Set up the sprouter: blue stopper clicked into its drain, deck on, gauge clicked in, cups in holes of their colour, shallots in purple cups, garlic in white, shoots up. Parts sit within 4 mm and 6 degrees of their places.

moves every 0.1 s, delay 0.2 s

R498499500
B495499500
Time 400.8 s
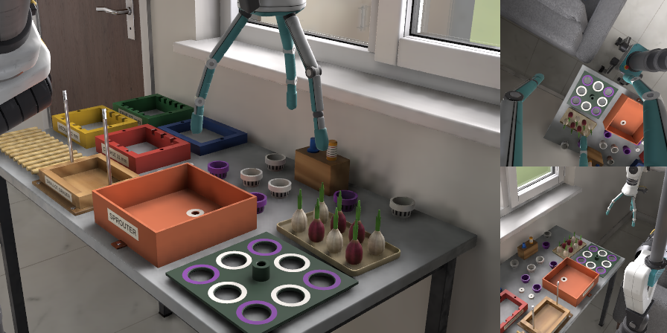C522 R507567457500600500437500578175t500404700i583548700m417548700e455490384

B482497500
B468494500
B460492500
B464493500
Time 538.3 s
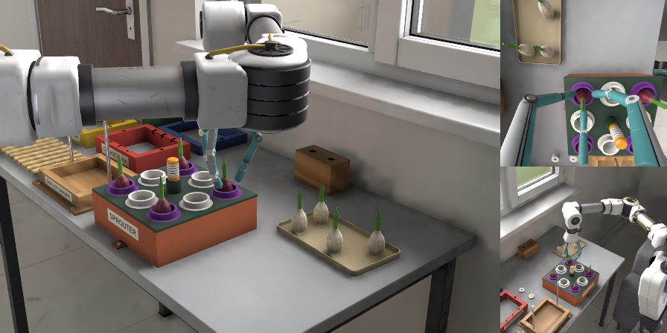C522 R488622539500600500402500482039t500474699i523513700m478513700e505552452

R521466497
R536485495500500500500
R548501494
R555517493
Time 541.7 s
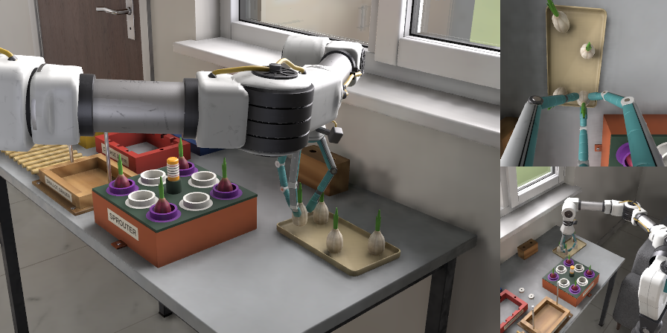C522 R525635535500600500402500482022t500483699i514509699m484509699e505558447

R472435507
R460441511
R448452514
R439465516
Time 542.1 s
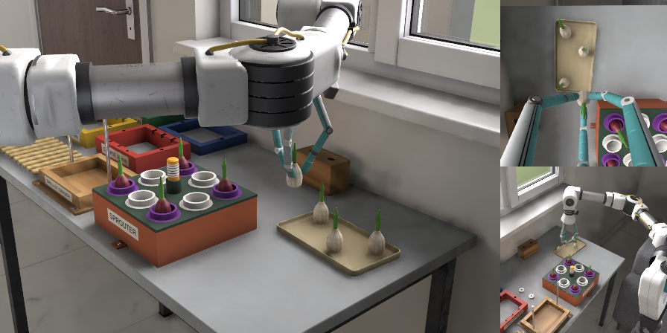C522 R521614536500600500402500482022t500483699i514509699m484509699e505549448

R433478517
R430489518
R429500518
R430508518e494503526
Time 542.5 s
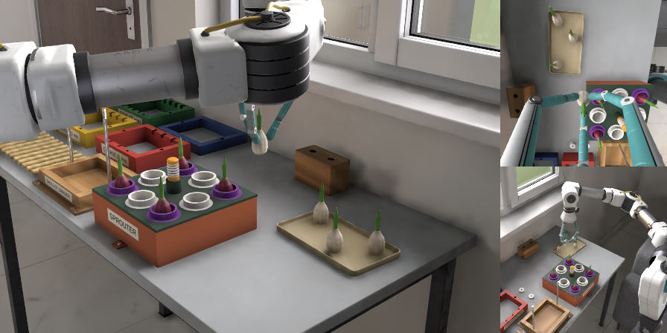C522 R503601541500600500402500482022t500483699i514509699m484509699e504543453

R430515518500499501500e492504530
R431520518
R434524517
R438527516
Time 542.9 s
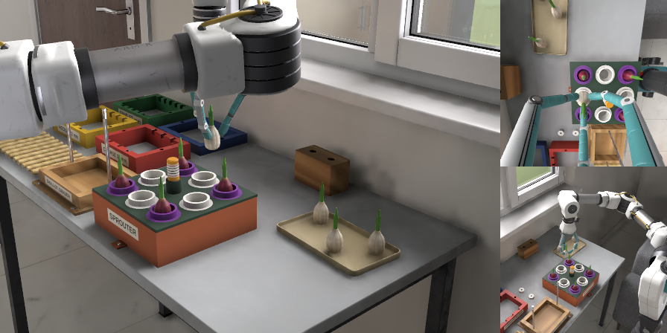C522 R480602547500600500402500482022t500483699i514509699m484509699e502543462

R446527514
R456525511
R469518508
R483510504
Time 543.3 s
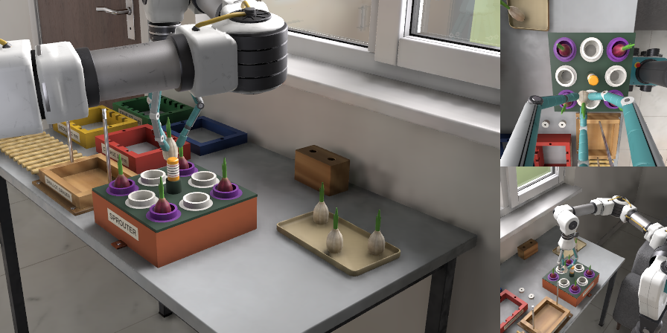C522 R460611553500600500402500482022t500483699i514509699m484509699e499547474

Ri492494497m509496497
hold
hold
hold
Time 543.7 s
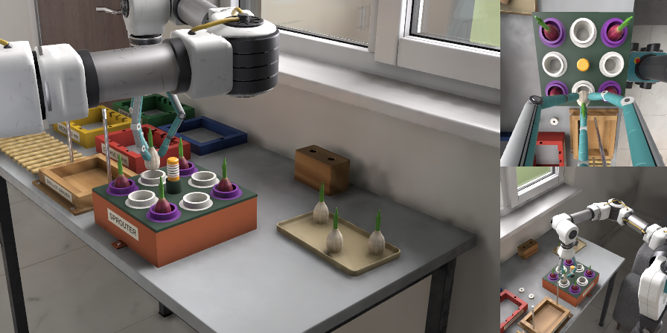C522 R452616555499600500402499482022t500483699i514509699m484509699e497549478

R498505500
R498511500
R498517500
R499518500
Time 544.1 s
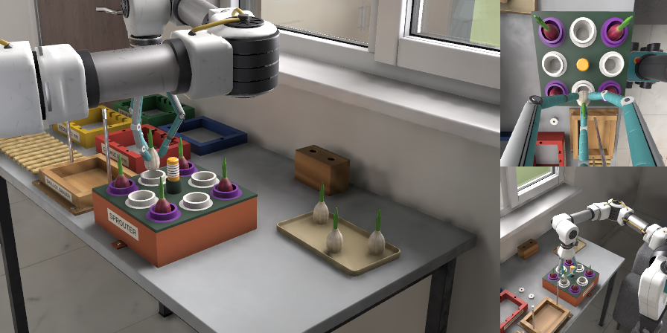C522 R452616555499600500402499482022t500483699i515508699m485509699e497549478

R499516500
R499513500t500504499i493497498m506496498
R499508500t500501499i498499499m502499499
R499505500t500499500i501500500m499500500
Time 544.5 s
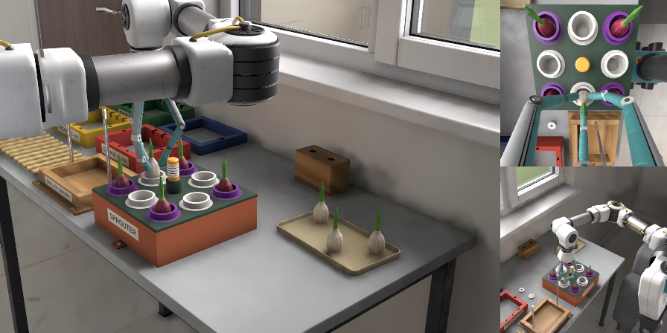C522 R452622555499600500402499482022t500483699i515508699m485509699e497553478

Rt500499500i501500500m499501500
Rt500498500i502501500m499501500
Rt500498500i502501500m498501500
Rt500494500i506503500m495503500
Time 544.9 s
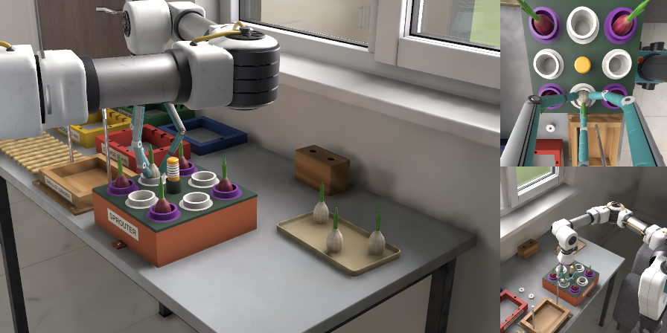C522 R452625555499600500402499482025t500482699i516509700m483510699e497554478

Ri506503500
Rt500496500
R498496500
R498485500
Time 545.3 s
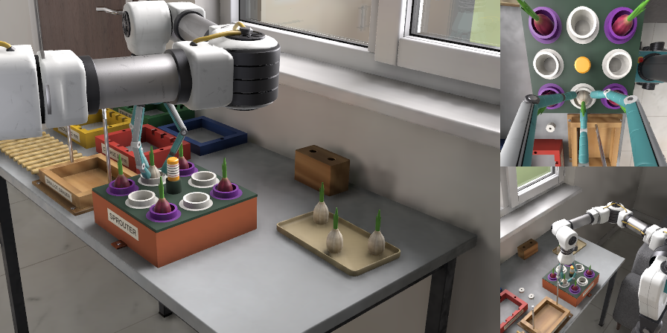C522 R452625555499600500402499482033t500477699i520511700m480512699e497554478

R499472500t500499500
R500456500
R503448500500501500500
R513448498
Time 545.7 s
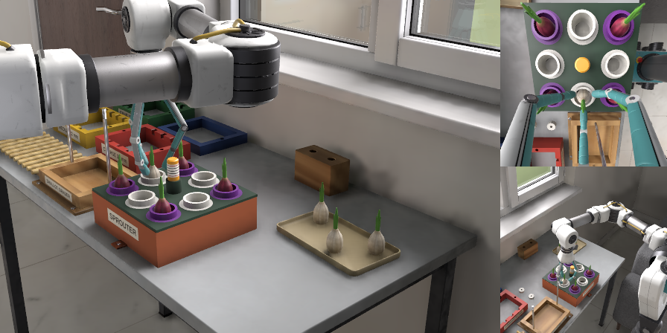C522 R452621555499600500402499482039t500474699i523513700m478513699e497552478

R526455497500502500500
R542467494
R555479492499503500500
R562490491499503499500
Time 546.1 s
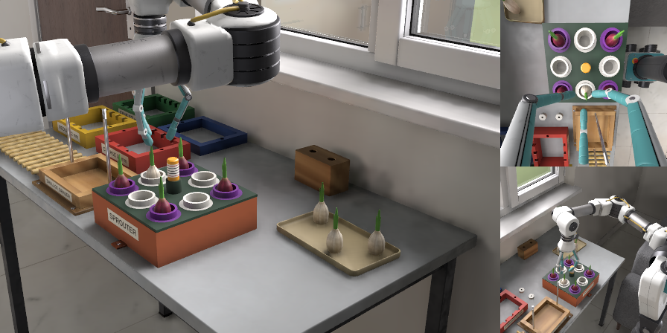C522 R456605555499600501402499483039t500474699i523513700m478513699e497544476

R565499491499503499500
R566506491500503499500
R566510491500503499500
R566514490500504499500
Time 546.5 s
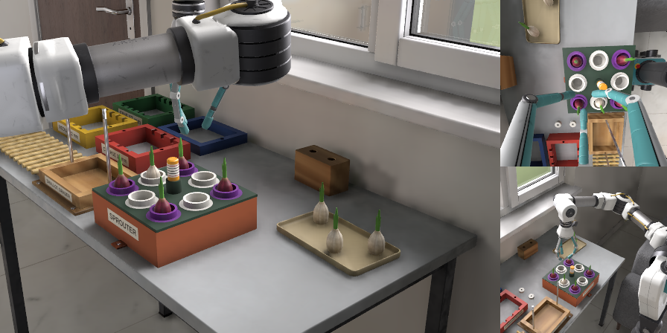C522 R475600552499600500401499486039t500474699i523513700m478513699e501542468

R564516491
R564519491500504499500
R563520491
R563523491500503499500
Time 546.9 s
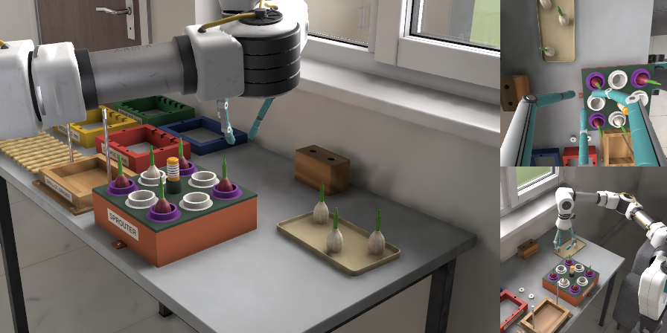C522 R497605548499600500401499490039t500474699i523513700m478513699e503545461

R561524491500503499500
R557526492500503499500
R551525492
R541523494500502499500
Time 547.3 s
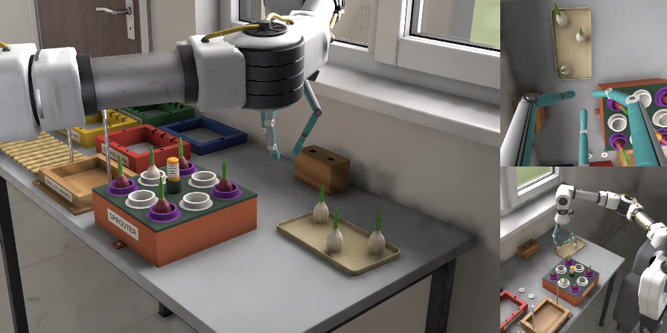C522 R519612545499600500400499493039t500474699i523513700m478513699e504548458

R529517496
R516511498
hold
hold
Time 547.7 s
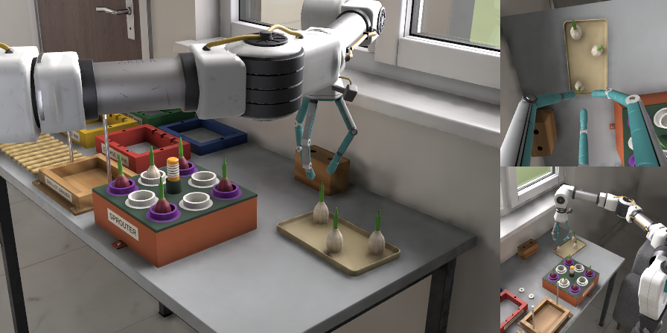C522 R534620543499600499400499495039t500474699i523513700m478513699e503551459

hold
hold
R499510500501500499500
R500522500
R500535500
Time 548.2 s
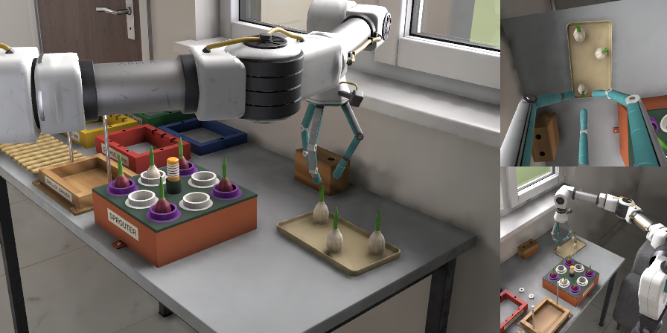C522 R536622543499600499400499496039t500474699i523513700m478513699e503552460

R499539501
R498536501
R498528500t500502500i497499500m502499500
R499518500t500504500i495498500m504497500
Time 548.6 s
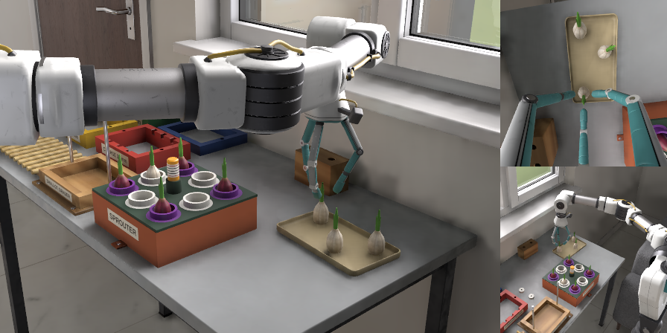C522 R536631543500600500400500496039t500474699i523513700m478513699e503557459

Rt500504500i495498500
R499504500t500504500i495497500m504498500
Rt500504500i495497500m504498500
Rt500504500i495497500m504498500
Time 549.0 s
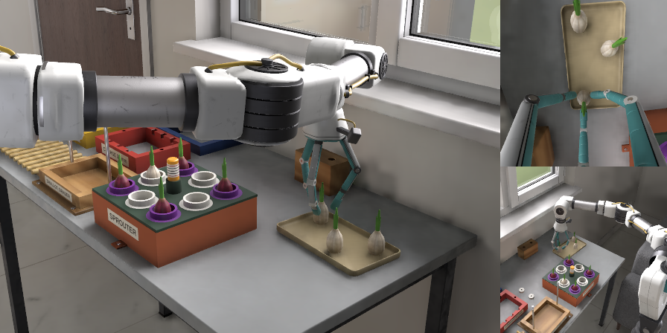C522 R536639543500600500400500496033t500477699i519511700m481511699e503560460

Rt500504500i499500500m500500501
Rt500504500m499500500
Rt500502499i494497498m505497498
R498491500t500505498i488493496m511494496
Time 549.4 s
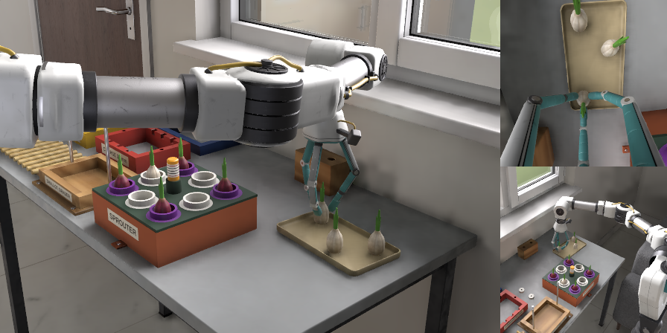C522 R536640543500600500400500496024t500482699i516509700m483510700e503561460

R498478500i489493496
R497460500
R494445499500501500500i491495497m510496497
R485437498500502500500
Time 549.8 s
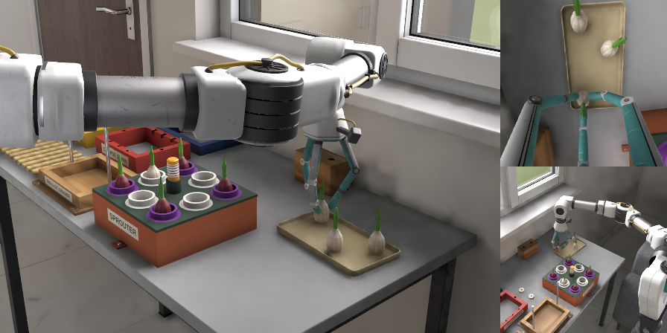C522 R536638543500600500400500496022t500483699i514508700m484509699e503560459

R473436496500503500500
R460440494500504500500e503472488
R450448491499505500500
R441457490499505500500
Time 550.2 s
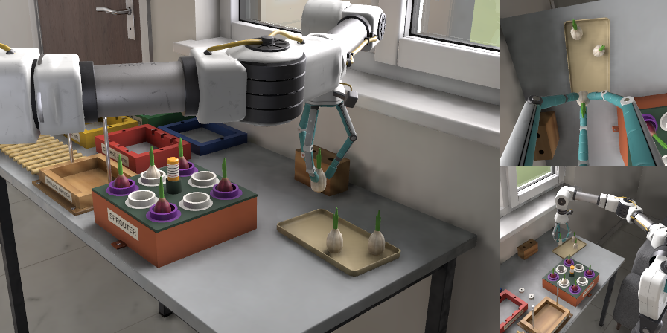C522 R533619543500600501400500497022t500483699i514508700m484509699e504551457

R436466489499505500500
R431474489500505501500
R429480489500506501500
R428487488499506501500
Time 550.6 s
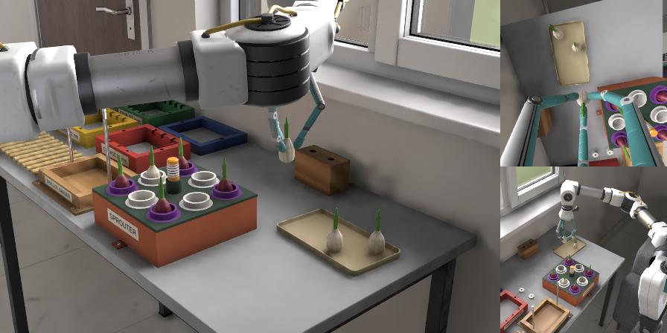C522 R515604540501600500400501503022t500483699i515508700m484509699e505544452

R427492489499506501500
R426497488499506501500
R426502488500506501500
R428509488500506501500
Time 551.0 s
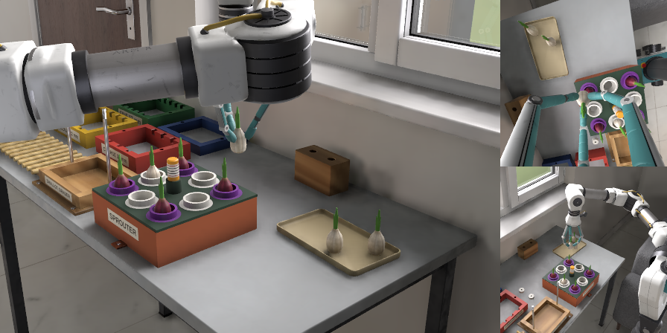C522 R492599536501600500400501510022t500483699i515508700m484509699e505542450

R429515488500505501500i490496497
R434523490499505501500e498508516
R440531491499504501500
R453535492499503501500
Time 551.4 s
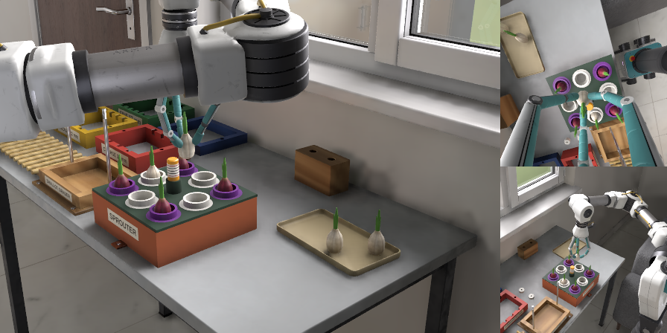C522 R469601533501600501401501516022t500483699i514508700m484509699e504543453

R468535495500502501500
R483527497500502501500
R492517498
hold
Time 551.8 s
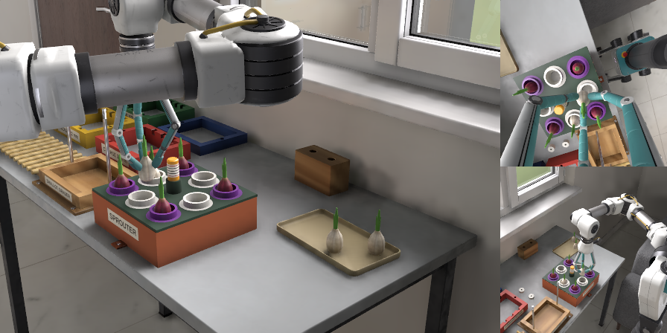C522 R453611530501600500402501520022t500483699i514508700m484509699e503547459

R498501500
hold
hold
R498504501
